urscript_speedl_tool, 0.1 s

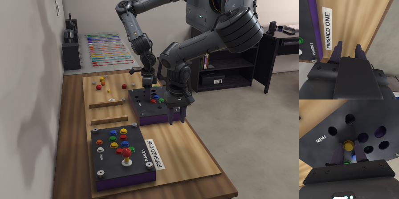R -11 642 1265, 0 100 0, 10 0 99, 32. L 106 578 924, 0 100 0, 97 0 25, 40. Base. Camera 720, 0 46 89, 100 0 0

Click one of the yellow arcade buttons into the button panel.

speedl(in_tool([0.011, 0.008, -0.120, 0.00, 0.00, 0.00]), a=5) # right
rq_move(151) # right
speedl(in_tool([0.000, 0.000, 0.000, 0.00, 0.00, 0.00]), a=5) # left
rq_move(147) # left
set_base([0.000, 0.000, 0.00])
